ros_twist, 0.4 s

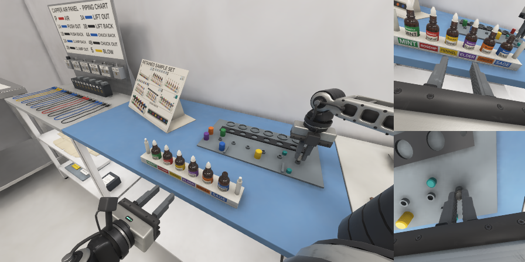R 253 -591 43, 0 0 -100, -89 -46 0, 11. L 384 -124 45, 43 -88 -17, -90 -44 0, 41. Base. Camera 113 -50 423, 69 -47 -55, -57 -82 0

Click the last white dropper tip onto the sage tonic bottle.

right_twist: {linear: {x: 0.023, y: 0.115, z: 0.111}, angular: {x: 0.00, y: 0.00, z: 0.00}}
right_gripper: {position: 0.000}
left_twist: {linear: {x: 0.000, y: 0.000, z: 0.000}, angular: {x: 0.00, y: 0.00, z: 0.00}}
left_gripper: {position: 0.041}
cmd_vel: {linear: {x: 0.000, y: 0.000}, angular: {z: 0.000}}
